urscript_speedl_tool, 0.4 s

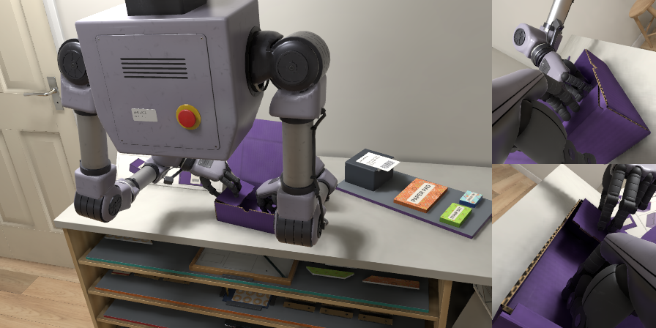R -3 813 1198, -8 100 4, -87 -9 48, 0, tips 21 44 81, 20 47 124, 5 44 74, -11 40 66, -27 37 59. L -125 758 1257, 39 90 19, -86 29 41, 55, tips 15 -11 125, 24 -83 125, 5 -79 125, -11 -40 66, -27 -37 60. Base. Camera 829, -4 47 88, 100 9 0

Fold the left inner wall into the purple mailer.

speedl(in_tool([0.000, 0.000, 0.000, 0.00, 0.00, 0.00]), a=5) # right
rq_move(255) # right
set_thumb([0.000, 0.000, 0.000]) # right
set_index([0.000, 0.000, 0.000]) # right
set_middle([0.000, 0.000, 0.000]) # right
set_ring([0.000, 0.000, 0.000]) # right
set_little([0.000, 0.000, 0.000]) # right
speedl(in_tool([-0.004, -0.003, 0.015, -0.15, -0.15, 0.07]), a=5) # left
rq_move(124) # left
set_thumb([-0.001, -0.012, 0.000]) # left
set_index([0.000, -0.006, 0.000]) # left
set_middle([0.000, -0.002, 0.000]) # left
set_ring([0.000, 0.000, 0.000]) # left
set_little([0.000, 0.000, 0.000]) # left
set_base([0.000, 0.000, 0.000])
